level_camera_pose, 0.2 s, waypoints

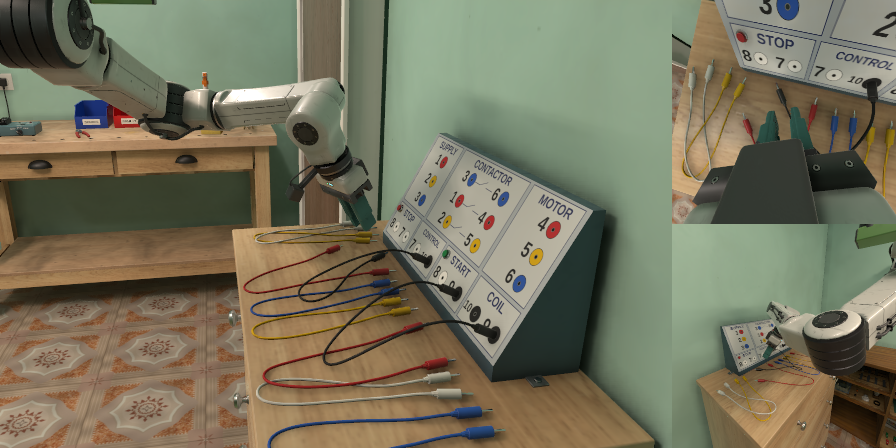R 53 356 1032, 41 87 29, 58 0 -81, 20. Base. Camera 451, 0 33 94, 100 -1 0
R513589508541587529558500419020 B500500500

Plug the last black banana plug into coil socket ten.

R520604513534587537573500432020 B500499500
